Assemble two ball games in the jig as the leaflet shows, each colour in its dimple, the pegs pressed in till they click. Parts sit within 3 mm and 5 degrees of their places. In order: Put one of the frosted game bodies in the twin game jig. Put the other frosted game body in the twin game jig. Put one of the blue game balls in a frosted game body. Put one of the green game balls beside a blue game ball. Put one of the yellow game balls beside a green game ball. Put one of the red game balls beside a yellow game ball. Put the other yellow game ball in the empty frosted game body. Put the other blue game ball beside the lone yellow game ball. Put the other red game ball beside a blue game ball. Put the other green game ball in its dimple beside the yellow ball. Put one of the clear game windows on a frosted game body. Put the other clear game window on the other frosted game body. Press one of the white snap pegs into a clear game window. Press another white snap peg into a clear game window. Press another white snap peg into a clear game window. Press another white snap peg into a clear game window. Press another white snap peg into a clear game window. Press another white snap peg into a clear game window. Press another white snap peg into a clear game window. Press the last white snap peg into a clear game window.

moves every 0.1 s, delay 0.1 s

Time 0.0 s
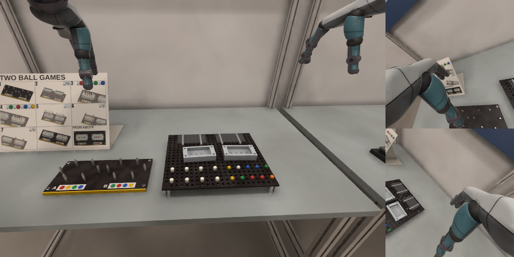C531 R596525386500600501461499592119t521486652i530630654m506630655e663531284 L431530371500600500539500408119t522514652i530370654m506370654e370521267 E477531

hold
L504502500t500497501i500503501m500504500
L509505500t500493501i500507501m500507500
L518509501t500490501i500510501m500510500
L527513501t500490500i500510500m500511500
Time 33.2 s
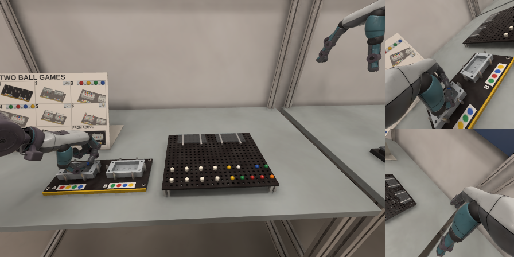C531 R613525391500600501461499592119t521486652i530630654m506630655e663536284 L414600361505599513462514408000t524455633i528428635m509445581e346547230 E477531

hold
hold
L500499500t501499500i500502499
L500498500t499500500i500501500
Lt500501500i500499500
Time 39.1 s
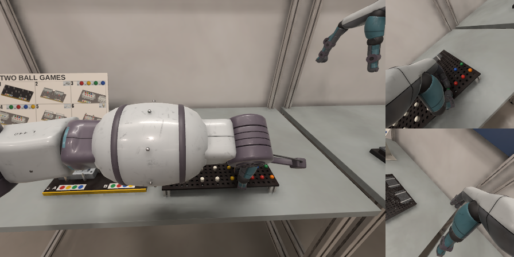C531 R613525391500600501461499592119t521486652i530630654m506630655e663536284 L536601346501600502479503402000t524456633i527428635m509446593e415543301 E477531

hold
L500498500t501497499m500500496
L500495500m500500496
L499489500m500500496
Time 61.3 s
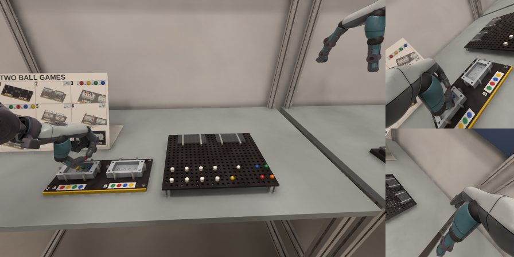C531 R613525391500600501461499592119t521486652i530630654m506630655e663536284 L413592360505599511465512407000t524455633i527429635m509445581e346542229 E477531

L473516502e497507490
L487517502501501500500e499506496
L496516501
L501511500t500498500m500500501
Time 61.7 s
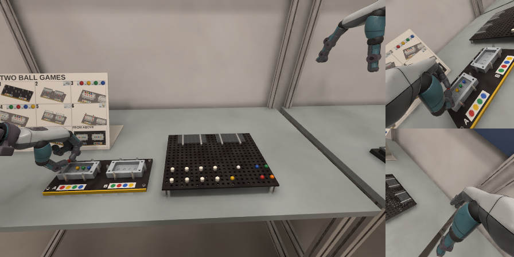C531 R613525391500600501461499592119t521486652i530630654m506630655e663536284 L401597361506599512463513408000t524455633i527429635m509445581e344545225 E477531

L501507499t500499500i500502499m500500502
Lm500500503
hold
Lm500500502
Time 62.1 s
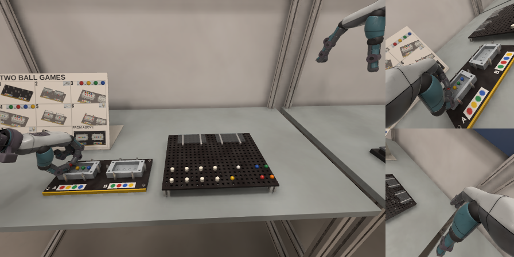C531 R613525391500600501461499592119t521486652i530630654m506630655e663536284 L401601361505599512463513408000t524456633i527429635m509445583e344546225 E477531

hold
Li500501499
L500499500t500499500i500501500
Lt500501500i500499500m500500499
hold
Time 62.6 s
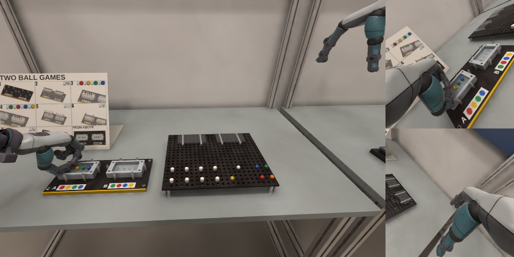C531 R613525391500600501461499592119t521486652i530630654m506630655e663536284 L401601361505599512463514408000t524456633i527429635m509445585e344546225 E477531

Lt500501500i500499500
Lt500502500i500499500
Lt500503500i499497500
Lm500500502
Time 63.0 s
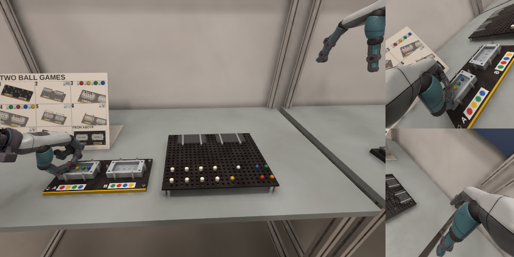C531 R613525391500600501461499592119t521486652i530630654m506630655e663536284 L401600361505599512463514408001t523457633i527428635m509445584e344546225 E477531

Lt501499500i500499500m500501505
L500496500t501502500i500497500m500501506
L500491500t500506500i499494500m499500506
L500489500t500509500i499491500
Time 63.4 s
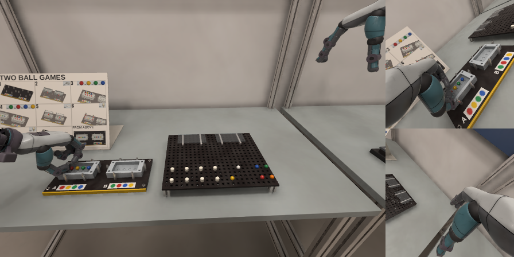C531 R613525391500600501461499592119t521486652i530630654m506630655e663536284 L401600361506599512463514408003t524459633i527425635m509446588e344546225 E477531

L500491500t500511500i499490500m500500503
L500492499t500511500i498489500
L500490498t500511504i498489504m500500501
L501490495499496500500t497511510i497489509
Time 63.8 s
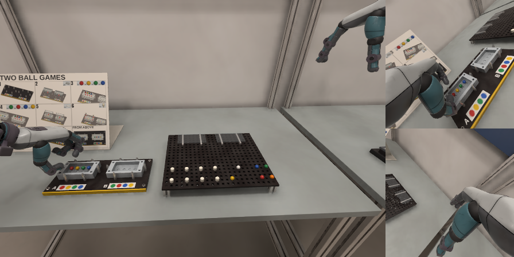C531 R613525391500600501461499592119t521486652i530630654m506630655e663536284 L401596360505599512463514408022t524471633i525412635m509446593e344545225 E477531

L501492491497490501500i498495508
L502495489496486501500i499496506e499489497
L502498488496486501500t498501502e499489497
L502501489495486501500
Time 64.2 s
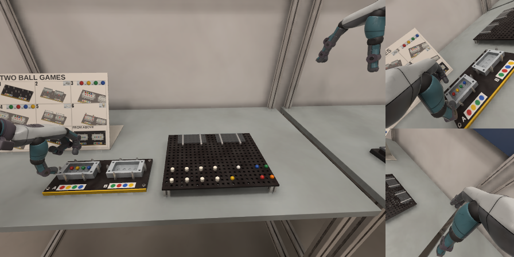C531 R613525391500600501461499592119t521486652i530630654m506630655e663536284 L401593357503599510474510404038t521482643i522402645m508446593e343542223 E477531

L501503490495485501500t501500501
L501504493495485501500t502501501
L500505497495485501500
L501504500496489501500
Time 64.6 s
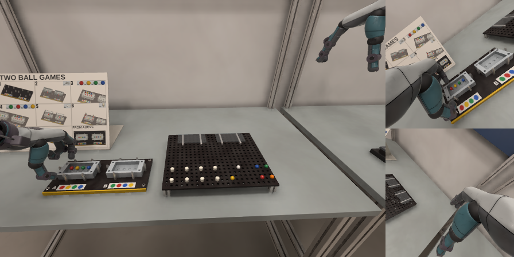C531 R613525391500600501461499592119t521486652i530630654m506630655e663536284 L401594353501600503495503400039t521482644i522401646m508446593e343540223 E477531

L501504501
hold
hold
hold
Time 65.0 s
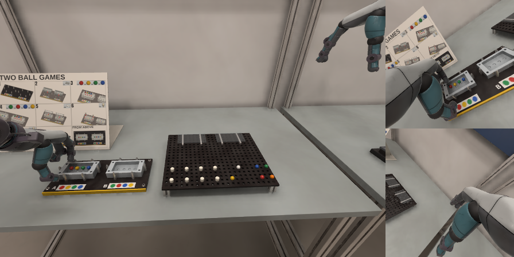C531 R613525391500600501461499592119t521486652i530630654m506630655e663536284 L402595353500600500505500400039t522483645i522401646m508446593e344540226 E477531

L500501500
L500501500
hold
hold
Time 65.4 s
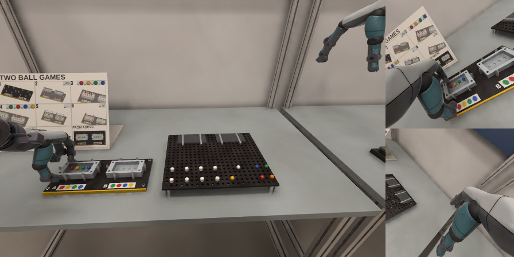C531 R613525391500600501461499592119t521486652i530630654m506630655e663536284 L402595353500600500505500400039t522483645i522401646m508446593e344540226 E477531

L499505499
L498509498
L499509497
L500505498
L501503497
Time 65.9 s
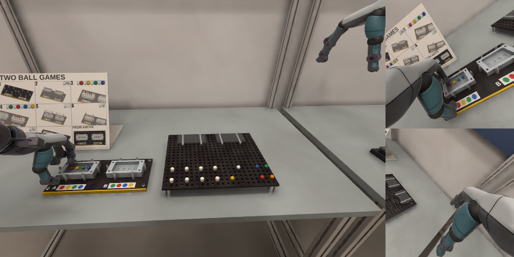C531 R613525391500600501461499592119t521486652i530630654m506630655e663536284 L401598352500600500505500400039t522483645i522401646m508446593e344541225 E477531

L501502496
L501501494e498497494
L501499494
L501496497
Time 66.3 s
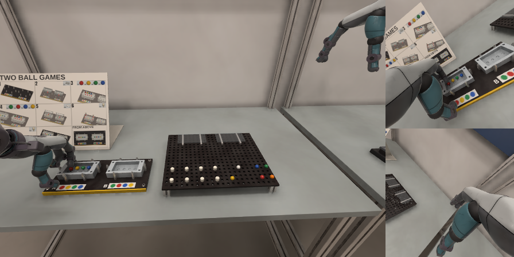C531 R613525391500600501461499592119t521486652i530630654m506630655e663536284 L401599350500600500505500400039t522483645i522401646m508446593e344541223 E477531

L502496502
L509497508
L514500510
L512503506
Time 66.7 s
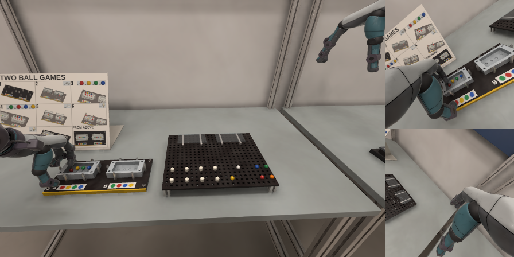C531 R613525391500600501461499592119t521486652i530630654m506630655e663536284 L403598351500600500505500400039t522483645i522401646m508446593e344540225 E477531

L504503500501499500500
L501503496
L500502494
L501501494
